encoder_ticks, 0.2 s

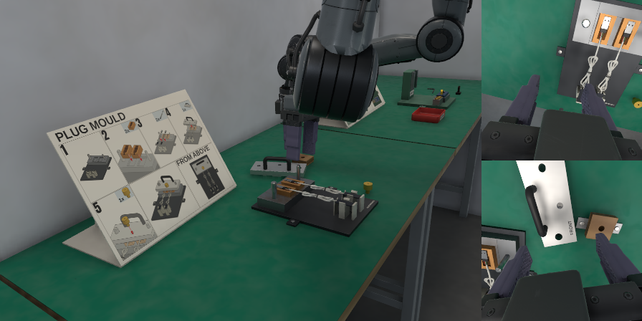R joints 0 1 -10 85 -13 -85 4, 415 -168 101, 0 0 -100, 33 -94 0, 92. L joints 3 19 -64 108 38 -102 26, 259 69 169, 0 14 -99, -1 -99 -14, 60. Torso joints 672. Base. Camera -152 824 489, 57 -74 -36, -81 -59 -6
2046,2062,1929,3014,1900,1086,2095,92,2077,2269,1318,3282,2485,890,2343,60,672,0,0,2048

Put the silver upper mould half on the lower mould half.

2106,2053,1901,2926,1911,1119,2099,92,1995,2309,1433,3347,2500,915,2241,60,672,0,0,2048
